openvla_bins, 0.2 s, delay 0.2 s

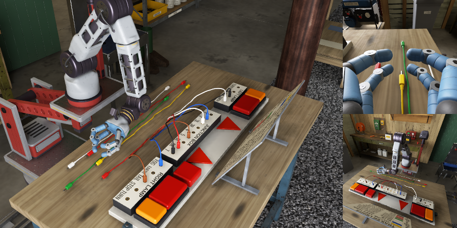R -264 126 1309, -53 69 -50, -84 -33 43, 19, tips 18 -18 131, 18 18 131, -18 20 146, -18 -20 146. Base. Camera 1807, 1 -80 -60

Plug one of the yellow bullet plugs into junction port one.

128 138 136 129 129 128 39 128 128 128 128 128 128 128 128 128 128 128 128 128 128 128
